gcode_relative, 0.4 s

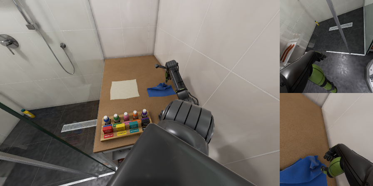R 257 -766 904, -4 -2 -100, 25 -97 1, 25, tips 15 27 124, 21 67 126, 4 67 125, -13 67 121, -28 70 109. L 280 320 724, -17 1 -99, -99 0 17, 96, tips 15 12 123, 21 -106 124, 4 -106 125, -13 -107 122, -28 -104 102. Base. Head -55 45. Camera 66 -68 1416, 41 -58 -71, -82 -57 0

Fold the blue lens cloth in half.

T1 G91 G1 X-1.7 Y1.0 Z2.3 A0.5 B0.6 C5.3 S25.5
